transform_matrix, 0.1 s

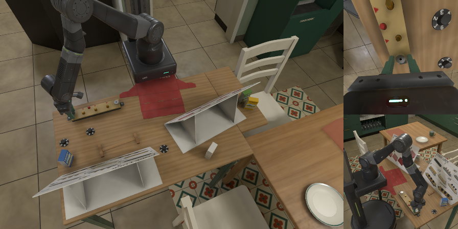R 247 -493 838, 0 0 -100, 99 -15 0, 36. Base. Camera 967 -253 1770, -49 23 -84, 36 93 4
matrix: 0.153 0.988 -0.003 0.247 0.988 -0.153 0.001 -0.493 0.000 -0.003 -1.000 0.838; gripper: 0.036
base: 0.000 0.000 0.000

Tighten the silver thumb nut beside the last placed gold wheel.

matrix: 0.153 0.988 -0.003 0.247 0.988 -0.153 0.002 -0.493 0.001 -0.003 -1.000 0.838; gripper: 0.000
